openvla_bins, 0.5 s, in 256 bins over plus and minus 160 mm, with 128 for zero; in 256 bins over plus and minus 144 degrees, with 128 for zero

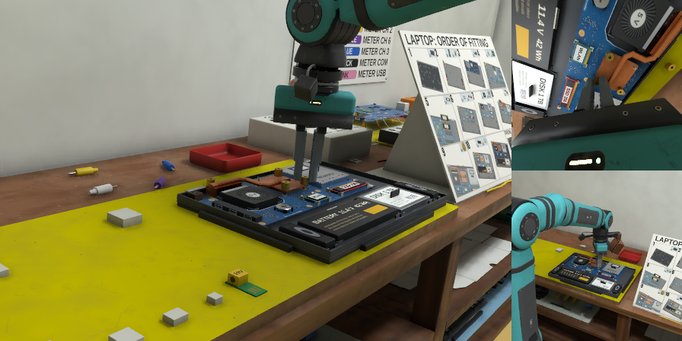R 73 2 886, -9 96 26, -100 -10 1, 11. Camera 1086, 10 -96 -27

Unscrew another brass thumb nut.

128 128 128 133 77 114 0
